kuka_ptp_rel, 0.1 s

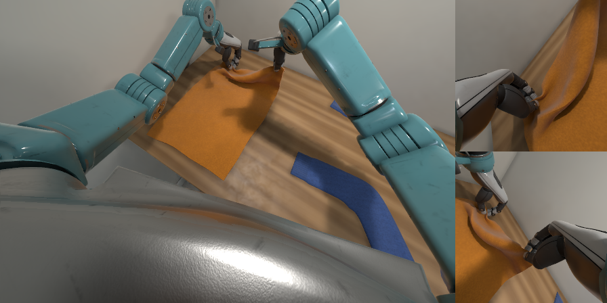R joints 73 6 -57 90 20 -94 51, 601 -2 962, 13 -4 -99, 99 10 12, 0, tips 16 43 122, 21 58 125, 4 55 124. L joints 64 13 -24 60 39 -72 -18, 686 170 865, 1 0 -100, -85 53 -1, 1, tips 17 -42 121, 21 -58 125, 4 -59 124. Torso joints 255. Base. Camera 145 17 1285, 39 12 -91, 30 -96 0

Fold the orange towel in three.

L: GRIP(0.3)
L: SET_thumb({thumb_x -0.4, thumb_y -2.2, thumb_z -0.5})
L: SET_index({index_x -0.1, index_y 2.3, index_z -0.8})
L: SET_middle({middle_x -0.1, middle_y 1.6, middle_z -0.6})
